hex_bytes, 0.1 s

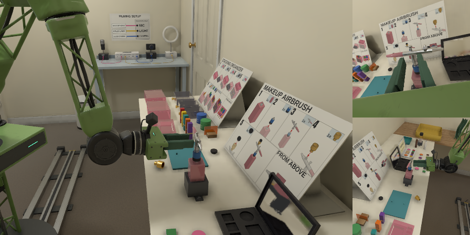R 43 342 679, 94 11 31, 31 2 -95, 28. Base. Camera 515, 0 37 93, 100 0 0

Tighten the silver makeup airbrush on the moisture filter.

8697F07DC9257AE7B6BAB800800800
